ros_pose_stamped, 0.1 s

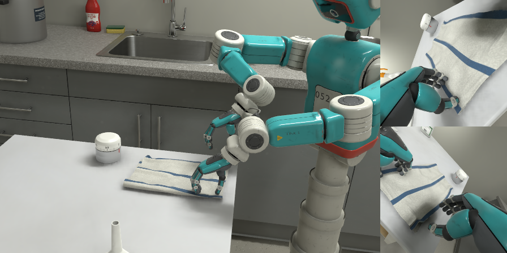R 395 -70 974, 18 15 -97, 78 -62 5, 30, tips 10 11 82, 14 51 82, 2 51 82, -8 51 80, -19 52 72. L 494 15 936, 12 8 -99, -65 76 -2, 30, tips 10 -11 82, 14 -51 83, 3 -51 83, -9 -51 81, -18 -52 72. Camera 996 592 1452, -55 -71 -43, -80 60 4
right_pose: {position: {x: 0.3947, y: -0.0695, z: 0.9740}, orientation: {x: -0.894, y: -0.433, z: -0.113, w: 0.028}}
right_gripper: {position: 0.0300}
right_thumb: {thumb_x: 0.0099, thumb_y: 0.0111, thumb_z: 0.0819}
right_index: {index_x: 0.0139, index_y: 0.0509, index_z: 0.0824}
right_middle: {middle_x: 0.0023, middle_y: 0.0511, middle_z: 0.0825}
right_ring: {ring_x: -0.0082, ring_y: 0.0513, ring_z: 0.0805}
right_little: {little_x: -0.0187, little_y: 0.0521, little_z: 0.0720}
left_pose: {position: {x: 0.4939, y: 0.0145, z: 0.9357}, orientation: {x: -0.349, y: 0.934, z: 0.017, w: 0.068}}
left_gripper: {position: 0.0299}
left_thumb: {thumb_x: 0.0098, thumb_y: -0.0109, thumb_z: 0.0821}
left_index: {index_x: 0.0140, index_y: -0.0509, index_z: 0.0826}
left_middle: {middle_x: 0.0030, middle_y: -0.0505, middle_z: 0.0831}
left_ring: {ring_x: -0.0085, ring_y: -0.0514, ring_z: 0.0805}
left_little: {little_x: -0.0185, little_y: -0.0521, little_z: 0.0722}

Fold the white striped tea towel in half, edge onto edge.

right_pose: {position: {x: 0.3943, y: -0.0697, z: 0.9742}, orientation: {x: -0.894, y: -0.433, z: -0.113, w: 0.028}}
right_gripper: {position: 0.0307}
right_thumb: {thumb_x: 0.0097, thumb_y: 0.0110, thumb_z: 0.0819}
right_index: {index_x: 0.0135, index_y: 0.0510, index_z: 0.0825}
right_middle: {middle_x: 0.0024, middle_y: 0.0506, middle_z: 0.0823}
right_ring: {ring_x: -0.0086, ring_y: 0.0508, ring_z: 0.0807}
right_little: {little_x: -0.0186, little_y: 0.0522, little_z: 0.0720}
left_pose: {position: {x: 0.4942, y: 0.0144, z: 0.9289}, orientation: {x: -0.349, y: 0.935, z: 0.018, w: 0.068}}
left_gripper: {position: 0.0302}
left_thumb: {thumb_x: 0.0098, thumb_y: -0.0106, thumb_z: 0.0817}
left_index: {index_x: 0.0134, index_y: -0.0506, index_z: 0.0822}
left_middle: {middle_x: 0.0031, middle_y: -0.0506, middle_z: 0.0831}
left_little: {little_x: -0.0184, little_y: -0.0521, little_z: 0.0722}
